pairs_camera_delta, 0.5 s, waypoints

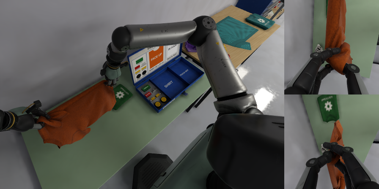R -183 -75 693, -37 40 84, 60 79 -12, 0, tips 0 2 143, 23 -12 140, 0 18 150, -23 -6 142. L -442 107 565, -4 15 99, 62 78 -9, 0, tips 0 0 141, 23 12 140, 0 -12 151, -23 12 140. Base. Camera 1053, 3 -52 -85

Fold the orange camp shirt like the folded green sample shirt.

R: position x=+4 y=+2 z=-6 rotation rx=+0.2 ry=-0.1 rz=+0.1 thumb thumb_x=+0 thumb_y=+19 thumb_z=-13 index index_x=+0 index_y=+0 index_z=+0 middle middle_x=+0 middle_y=-25 middle_z=-11 ring ring_x=+0 ring_y=-2 ring_z=-1 | L: position x=+3 y=+3 z=-6 rotation rx=+0.2 ry=-0.2 rz=+0.0 thumb thumb_x=+0 thumb_y=-14 thumb_z=-9 index index_x=+0 index_y=+1 index_z=+0 middle middle_x=+0 middle_y=+25 middle_z=-11 ring ring_x=+0 ring_y=+1 ring_z=-1 | base forward=-91 left=+21 turn_left=-0.2
